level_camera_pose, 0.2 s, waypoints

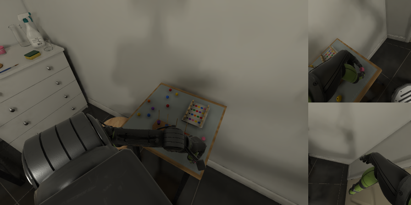R 512 241 -12, 0 100 0, 78 0 62, 96, tips 15 -12 123, 21 106 124, 4 106 125, -13 107 122, -28 104 102. L 170 604 261, 8 99 -13, -83 -1 -56, 6, tips 16 -31 124, 16 -60 125, 6 -44 67, -10 -41 60, -21 -40 54. Base. Head 51 46. Camera 636, 0 72 70, 100 0 0
R628560247500600500578500562096t500500500i500500500m500500500r500500500l500500500 L543651315508599487417499444006t500500500i500500500m500500500r500500500l500500500 B500500500 E500500

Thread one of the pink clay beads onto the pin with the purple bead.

L542641317509599487419499442000t500496499i500503499l501500501 E499500
